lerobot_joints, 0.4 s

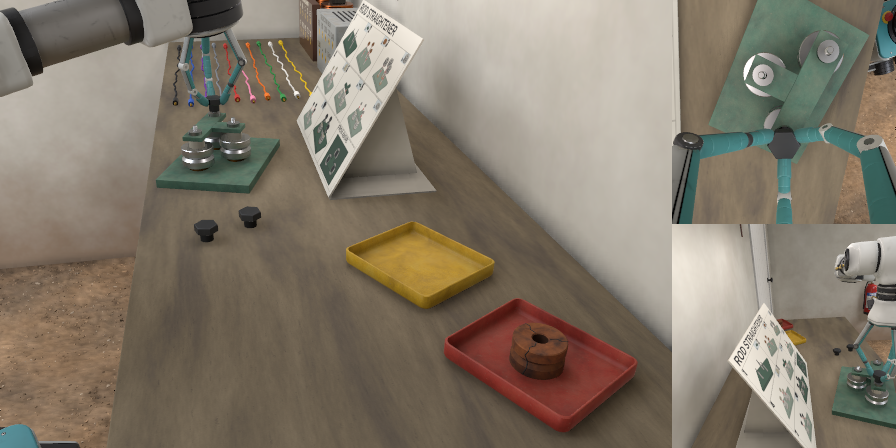R joints 107 7 -88 64 -83 97 106, 601 101 113, 0 0 -100, -66 75 0, 23, tips 0 -18 197, 15 9 198, -15 9 198. Torso joints 254. Base. Camera 72 -1002 465, 53 71 -46, 80 -60 0
{"j1.pos": 107.0, "j2.pos": 6.6, "j3.pos": -88.0, "j4.pos": 63.5, "j5.pos": -82.6, "j6.pos": 97.0, "j7.pos": 106.5, "grip.pos": 13, "thumb_x.pos": 0.0, "thumb_y.pos": -18.1, "thumb_z.pos": 196.9, "index_x.pos": 15.5, "index_y.pos": 9.3, "index_z.pos": 197.7, "middle_x.pos": -15.3, "middle_y.pos": 9.2, "middle_z.pos": 197.6, "t1.pos": 253.9, "forward.pos": 0.0, "left.pos": 0.0, "turn_left.pos": 0.0}

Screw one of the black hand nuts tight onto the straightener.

{"j1.pos": 107.5, "j2.pos": 6.4, "j3.pos": -89.0, "j4.pos": 63.5, "j5.pos": -82.2, "j6.pos": 96.5, "j7.pos": 135.0, "grip.pos": 31, "thumb_x.pos": 0.0, "thumb_y.pos": 18.8, "thumb_z.pos": 180.9, "index_x.pos": -36.7, "index_y.pos": -19.7, "index_z.pos": 163.7, "middle_x.pos": 35.5, "middle_y.pos": -20.8, "middle_z.pos": 164.6, "t1.pos": 253.7, "forward.pos": 0.1, "left.pos": 0.0, "turn_left.pos": 0.0}
